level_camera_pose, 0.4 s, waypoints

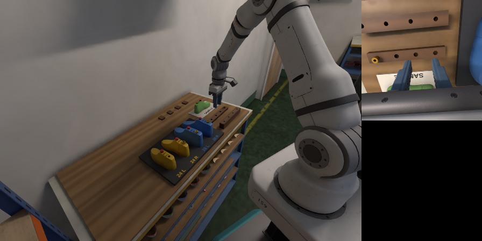R 167 472 789, 0 100 -1, -66 -1 -75, 34. Base. Camera 589, -5 58 81, 100 8 0
R542618447500600499434499425034 B500500500

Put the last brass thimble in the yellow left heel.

R556627468500600500434500425034
